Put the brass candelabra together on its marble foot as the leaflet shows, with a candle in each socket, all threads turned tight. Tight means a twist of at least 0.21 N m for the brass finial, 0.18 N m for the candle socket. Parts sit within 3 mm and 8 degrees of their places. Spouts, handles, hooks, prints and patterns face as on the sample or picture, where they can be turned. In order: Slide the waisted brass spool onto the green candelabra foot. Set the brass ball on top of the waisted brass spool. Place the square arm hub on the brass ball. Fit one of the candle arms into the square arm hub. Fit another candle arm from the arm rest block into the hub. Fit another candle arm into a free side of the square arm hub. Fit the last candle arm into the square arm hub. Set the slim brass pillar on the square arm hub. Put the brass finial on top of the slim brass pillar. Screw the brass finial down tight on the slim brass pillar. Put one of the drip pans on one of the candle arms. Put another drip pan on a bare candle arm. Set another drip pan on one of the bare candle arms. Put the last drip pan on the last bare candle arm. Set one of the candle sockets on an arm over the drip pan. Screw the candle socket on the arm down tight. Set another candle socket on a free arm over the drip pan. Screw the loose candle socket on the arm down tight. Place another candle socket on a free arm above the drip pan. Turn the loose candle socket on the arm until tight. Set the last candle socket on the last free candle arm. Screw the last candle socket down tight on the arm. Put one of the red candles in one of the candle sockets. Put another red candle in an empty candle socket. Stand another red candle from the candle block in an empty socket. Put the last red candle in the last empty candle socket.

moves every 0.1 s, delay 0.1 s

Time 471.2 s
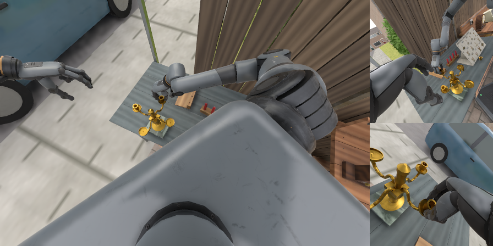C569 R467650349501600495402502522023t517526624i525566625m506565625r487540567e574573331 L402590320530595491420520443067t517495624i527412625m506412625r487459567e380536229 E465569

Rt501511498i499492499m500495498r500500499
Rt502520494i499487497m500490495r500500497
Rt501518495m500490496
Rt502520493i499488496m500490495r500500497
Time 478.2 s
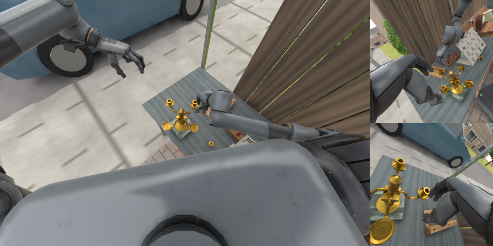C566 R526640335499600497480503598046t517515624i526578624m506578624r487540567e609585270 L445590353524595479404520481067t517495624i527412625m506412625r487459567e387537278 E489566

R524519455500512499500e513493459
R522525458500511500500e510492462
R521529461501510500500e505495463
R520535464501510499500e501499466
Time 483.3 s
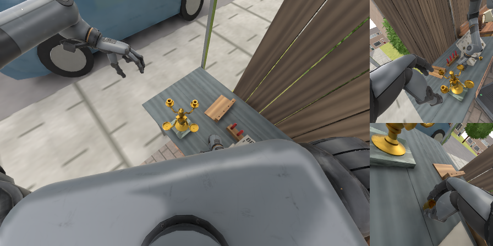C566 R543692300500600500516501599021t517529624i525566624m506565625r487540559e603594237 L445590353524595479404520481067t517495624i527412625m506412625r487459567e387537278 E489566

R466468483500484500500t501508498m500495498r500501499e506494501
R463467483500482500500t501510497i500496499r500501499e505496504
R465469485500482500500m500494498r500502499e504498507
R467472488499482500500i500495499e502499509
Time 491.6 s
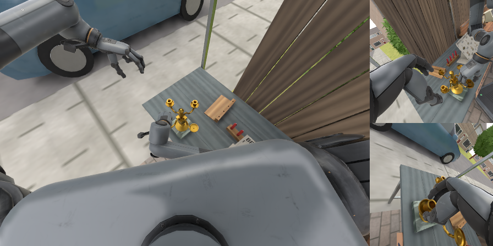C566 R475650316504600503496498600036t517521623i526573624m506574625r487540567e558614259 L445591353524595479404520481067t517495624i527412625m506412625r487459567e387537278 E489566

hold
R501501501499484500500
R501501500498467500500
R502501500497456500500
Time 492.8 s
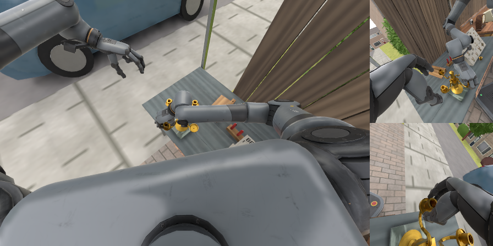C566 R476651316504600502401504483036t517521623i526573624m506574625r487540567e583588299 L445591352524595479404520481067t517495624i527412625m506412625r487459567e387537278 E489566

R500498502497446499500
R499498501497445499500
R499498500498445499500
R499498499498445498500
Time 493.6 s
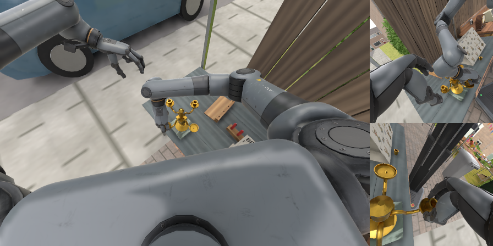C566 R476651317503600502513502401037t517521623i526573624m506574625r487540567e549574318 L445591352524595479404520481067t517495624i527412625m506412625r487459567e387537278 E489566

hold
hold
hold
hold
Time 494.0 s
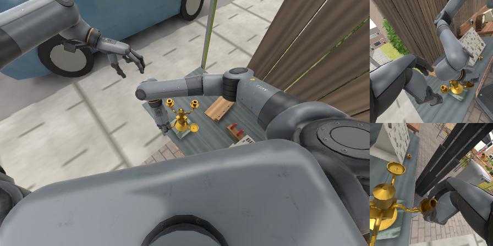C566 R476651317503600502527501404037t517521623i526573624m506574625r487540567e543573318 L445591353524595479404520481067t517495624i527412625m506412625r487459567e387537278 E489566

hold
Rt500504500i500496500m500494499
hold
Rt500504500i500496500m500495500
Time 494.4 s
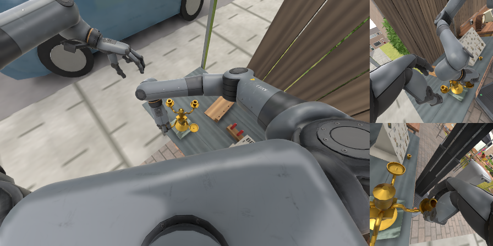C566 R476651317503600502526501404032t517522623i526571624m506571625r487540567e544573318 L445591353524595479404520481067t517495624i527412625m506412625r487459567e387537278 E489566

Rt500504500i500496500m500501500
Ri500496500
Rt500503500i500496500
Rt500503500i500499500
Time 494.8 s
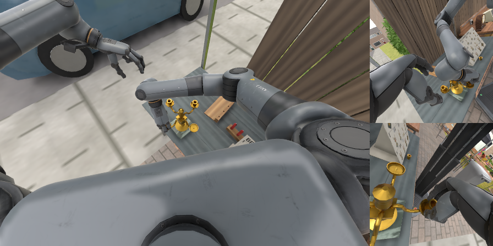C566 R476651317503600502526501404025t517527623i525566624m506571624r487540567e543573318 L445591353524595479404520481067t517495624i527412625m506412625r487459567e387537278 E489566

Rt500503500i500501500
Rt500503500
Rt500504500
hold
Rt500500499m500499500
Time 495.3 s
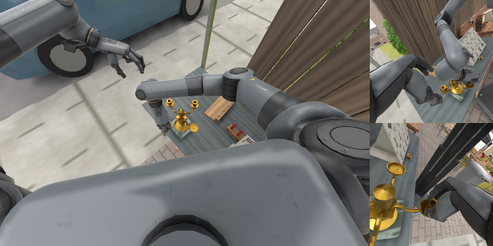C566 R476651317503600502526501404023t517530624i525568625m506571624r487540567e543573318 L445591353524595479404520481067t517495624i527412625m506412625r487459567e387537278 E489566

Rt500503499i500497500m500497500r500500498
Rr500500497
R500500499501508500500m500498499
R500500499501523500500t500504499i500498499r500500497
R501500499501538501500t501505499i500498499m500498499r500500497
R501499499501548501500t501506498i500498499r500500497e544506498
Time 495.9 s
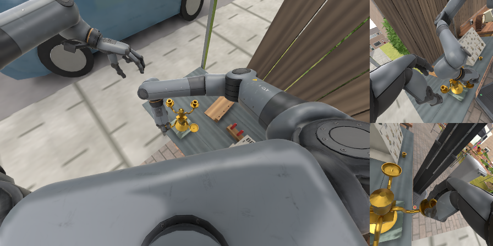C566 R476651317504600502511502401021t517530623i525566625m506570624r487540563e547574318 L445591353524595479404520481067t517495624i527412625m506412625r487459567e388537278 E489566

R501499498501552502500t501507498i500497499r500500497
R500499498501553502500m500497499r500500497
R500500498501554502500t502508498i500496499
R500500498502554501500t502509498m500496499r500501498
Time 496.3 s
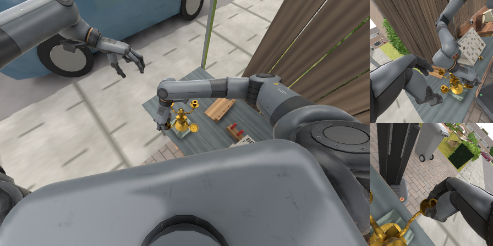C566 R476650317504600501441503419020t516531623i525566624m506570624r487540559e567577315 L445590352524595479404520481067t517495624i527412625m506412625r487459567e387537278 E489566

R500500498502554501500
R500500498502554501500t502508498r500501499
R499500498502554501500r500501499e519540452
R499501499503554501500
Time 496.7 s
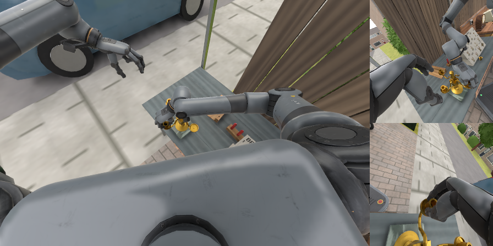C566 R476650316504600500401504486020t517532623i525566624m506570624r487541558e583583304 L445590353524595479404520481067t517495624i527412625m506412625r487459567e387537278 E489566

R499501500503554500500
R499500500503554500500
R500501501503555500500
R500501501503555500500
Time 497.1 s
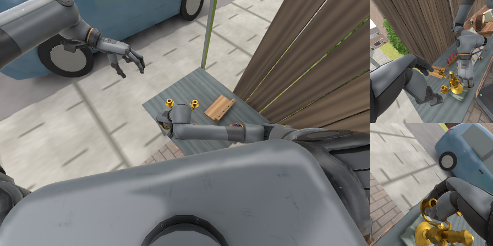C566 R475650316503600499421503561020t517532623i525566624m506570624r487542557e581603280 L445591353524595479404520481067t517495624i527412625m506412625r487459567e387537278 E489566

R501501501503551499500e457521464
R501501501502545499500
R501501501501532500500
R501501501501515500500
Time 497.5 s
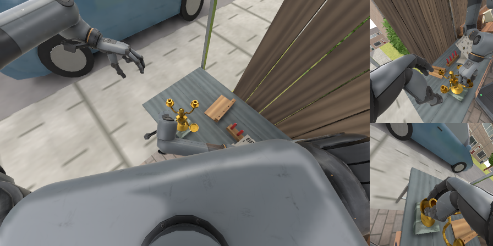C566 R475650316502600500483501599020t518532623i525566624m506569624r487542557e564612264 L445591353524595479404520481067t517495624i527412625m506412625r487459567e388537278 E489566

hold
hold
hold
R501501501500498499500t500504499i500498500m500498500
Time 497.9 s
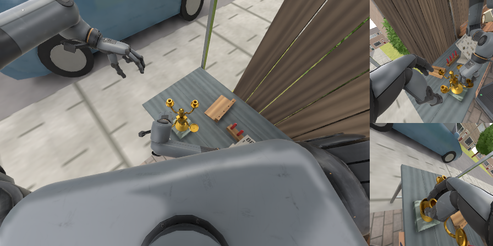C566 R475650316502600500496500600020t518531623i525566624m506569624r487542557e560613262 L445591353524595479404520481067t517495624i527412625m506412625r487459567e387537278 E489566

R501501501500493499500t499500500i500501500m500501500
R502501501499481499500t500499500
R502501501498469499500t500499500i500502500m500502500e532492519
R502501501498456500500t500499500i500502500m500503500
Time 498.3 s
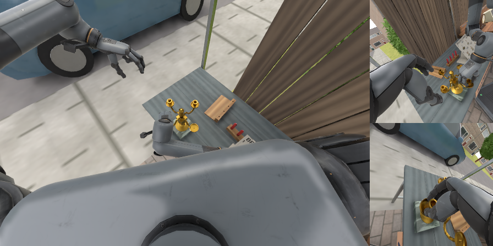C566 R475651316503600500484500599023t518529623i525567624m506570624r487542557e563613263 L445591353524595479404520481067t517495624i527412625m506412625r487459567e388537278 E489566

R502500500498446500500t500498500i500503500m500503500
R501500500497442500500t500498500i500503500e541468550
R500499500497442500500m500499500
R500498500498443500500t499496500i500501500r500499503
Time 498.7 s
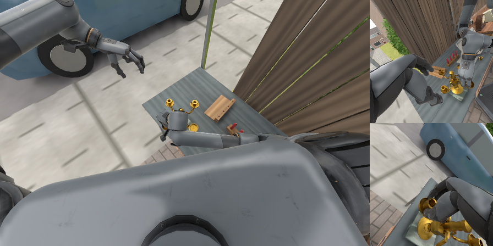C566 R475651316504600500423503564028t518527623i526571624m506573624r487542557e579604279 L445591353524595479404520481067t517495624i527412625m506412625r487459567e387537278 E489566

R500499500498444500500t499496500r500499505
R501499501497444500500t499496500r500498506
R501498501497445500500r500499506e478456550
R500497501497444500500r500500505
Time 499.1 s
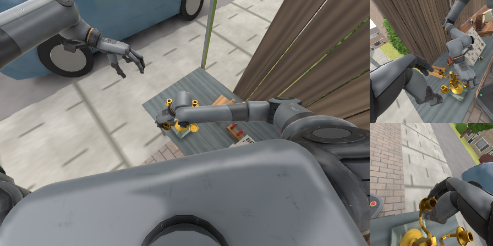C566 R476651316505600502401505486032t517523623i526572624m506571624r487541561e583584304 L445591353524595479404520481067t517495624i527412625m506412625r487459567e387537278 E489566

R499498500496443500500m500501500r500500503
R498497500496442500500
R498497499496441500500
R498497499496441499500
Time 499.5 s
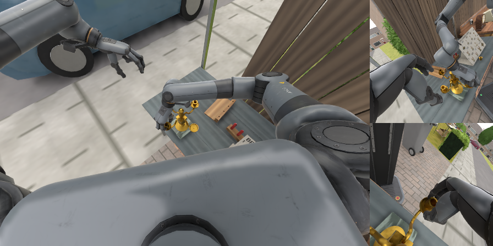C566 R476651317504600502443503418033t517522623i526572624m506572624r487540566e566574316 L445590352524595479404520481067t517495624i527412625m506412625r487459567e387537278 E489566

R498498499497442499500
R498499499497442499500
R498499499497442499500
R498498499498447499500e460489496
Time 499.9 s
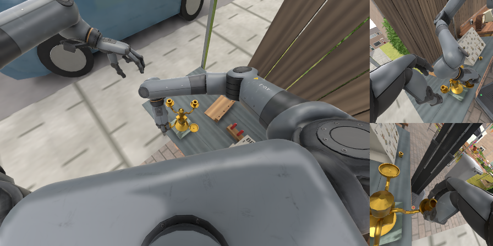C566 R476651317503600500524499403033t517522623i526572624m506572624r487540566e543572318 L445590352524595479404520481067t517495624i527412625m506412625r487459567e387537278 E489566

R499498499498455499500
R500499500498471499500
hold
R500500500500498500500
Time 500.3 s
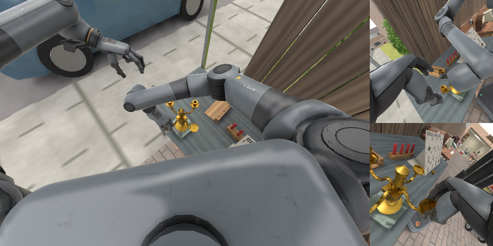C566 R475650317504600500577496436033t517522623i526572624m506572624r487540566e531569317 L445590353524595479404520481067t517495624i527412625m506412625r487459567e388537278 E489566

hold
Rt500501500i500499500m500499500
Rt500505500i500496500m500496500
hold
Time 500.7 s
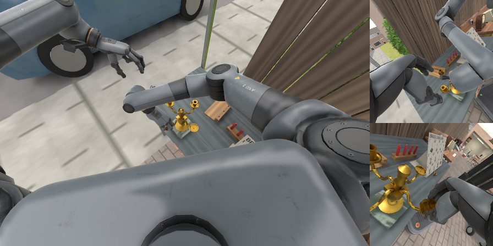C566 R475650317504600500578496438033t517522623i526572624m506572624r487540566e530569316 L445590352524595479404520481067t517495624i527412625m506412625r487459567e387537278 E489566

Rt500504500i500496500m500496500
Rt500504500i500496500m500496500
Ri500496500m500496500
Rt500499500i500496500m500501500
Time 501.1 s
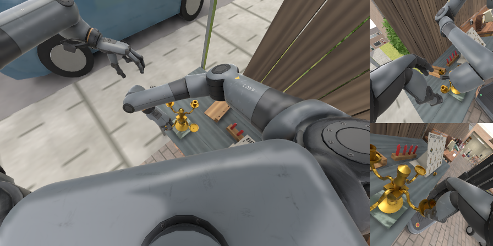C566 R475650317504600500578496438024t517527623i525567624m506568624r487540566e530569317 L445590353524595479404520481067t517495624i527412625m506412625r487459567e387537278 E489566

Rt500501500i500501500m500499500
Rt500505499i500499500m500498499
Rt501509498i500498499m500496499r500500497
R500500500500501500500t500507498i500497499
R501500500501514500500t500507498i500496499m500496499r500500497
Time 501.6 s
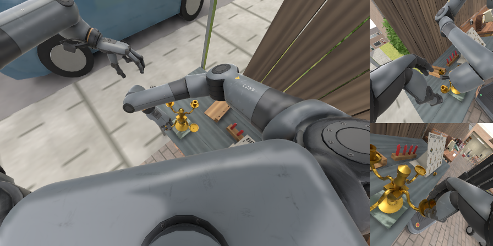C566 R475650317504600500578496437021t517529623i525565625m506567625r487540565e530569317 L445590353524595479404520481067t517495624i527412625m506412625r487459567e387537278 E489566

R501500499502530501500r500500497
R501500499502544501500t501506499m500495499r500500497e528505505
R502500499502552501500r500500497
R501500500502556501500
